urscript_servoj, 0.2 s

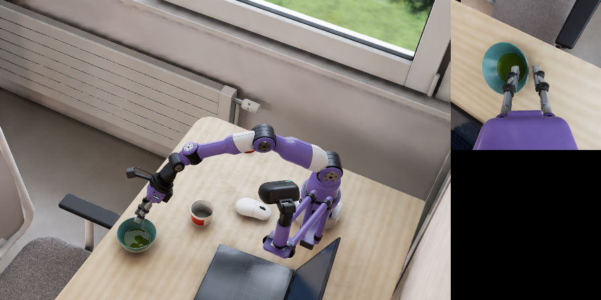R joints -29 55 61 -16 32 15, 440 318 804, 32 44 -84, 49 -83 -26, 25. Camera -193 1285 2300, 26 -64 -72, -89 -44 8
servoj([-0.5116, 0.9552, 1.0728, -0.2761, 0.5594, 0.2682])
rq_move(178)

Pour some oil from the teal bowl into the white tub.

servoj([-0.5161, 1.0063, 1.0355, -0.2710, 0.5484, 0.2663])
